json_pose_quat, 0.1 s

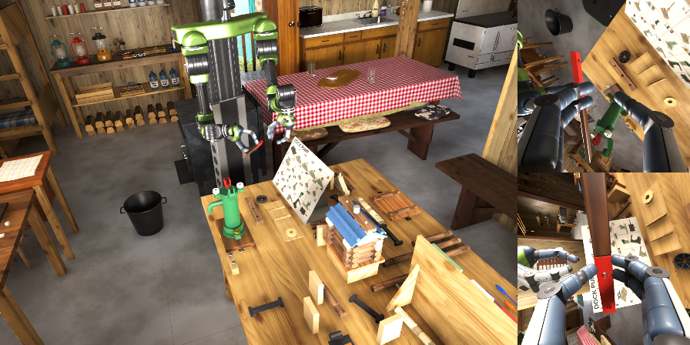R 567 -171 346, 71 51 -49, -21 -51 -84, 18, tips 0 -17 144, 12 18 146, -12 18 146. L 616 -82 375, -33 -37 -87, 80 37 -47, 29, tips 0 24 145, 12 -23 147, -12 -23 147. Base. Camera 1962 -922 1190, -74 40 -54, 51 86 -7
{"right": {"position": [0.567, -0.171, 0.346], "rotation": [0.413, -0.817, 0.277, -0.292], "gripper": 0.018, "thumb": [0.000, -0.017, 0.144], "index": [0.012, 0.018, 0.146], "middle": [-0.012, 0.018, 0.146]}, "left": {"position": [0.616, -0.082, 0.375], "rotation": [0.047, -0.502, -0.825, 0.254], "gripper": 0.029, "thumb": [0.000, 0.024, 0.145], "index": [0.012, -0.023, 0.147], "middle": [-0.012, -0.023, 0.147]}, "base": [0.000, 0.000, 0.000]}

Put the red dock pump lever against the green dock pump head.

{"right": {"position": [0.568, -0.172, 0.346], "rotation": [0.414, -0.817, 0.277, -0.292], "gripper": 0.003, "thumb": [0.000, 0.005, 0.134], "index": [0.012, -0.004, 0.136], "middle": [-0.012, -0.006, 0.135]}, "left": {"position": [0.617, -0.082, 0.375], "thumb": [0.000, 0.024, 0.146], "index": [0.012, -0.023, 0.146]}, "base": [-0.016, -0.057, 0.024]}
